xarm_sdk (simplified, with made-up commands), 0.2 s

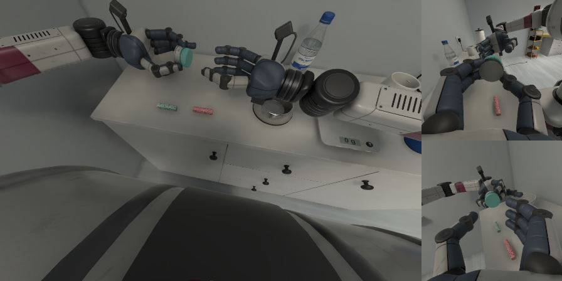R 539 62 197, 21 98 -2, 95 -21 -22, 51, tips 0 -35 145, 23 33 146, 0 33 146, -23 34 146. L 562 158 187, -9 -99 -6, -98 10 -19, 23, tips 0 20 144, 23 -20 146, 0 -21 146, -23 -77 145. Camera 243 13 405, 45 9 -89, 20 -98 0
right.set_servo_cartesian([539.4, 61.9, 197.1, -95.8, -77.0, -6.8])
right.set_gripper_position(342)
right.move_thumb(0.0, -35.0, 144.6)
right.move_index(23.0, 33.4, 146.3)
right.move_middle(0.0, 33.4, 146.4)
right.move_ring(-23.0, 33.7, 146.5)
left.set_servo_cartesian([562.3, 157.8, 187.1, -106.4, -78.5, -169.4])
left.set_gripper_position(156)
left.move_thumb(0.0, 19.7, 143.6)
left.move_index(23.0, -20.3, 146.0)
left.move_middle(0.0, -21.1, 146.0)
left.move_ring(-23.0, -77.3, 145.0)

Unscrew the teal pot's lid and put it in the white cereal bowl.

right.set_servo_cartesian([541.1, 73.5, 199.3, -88.6, -75.8, -14.2])
right.set_gripper_position(345)
right.move_thumb(0.0, -34.9, 144.8)
right.move_index(23.0, 33.8, 146.4)
right.move_middle(0.0, 33.8, 146.4)
right.move_ring(-23.0, 34.1, 146.5)
left.set_servo_cartesian([561.4, 154.8, 186.6, -90.6, -69.0, -188.1])
left.set_gripper_position(57)
left.move_thumb(0.0, -13.9, 124.8)
left.move_index(23.0, 10.6, 131.2)
left.move_middle(0.0, 8.4, 133.1)
left.move_ring(-23.0, -77.0, 144.8)
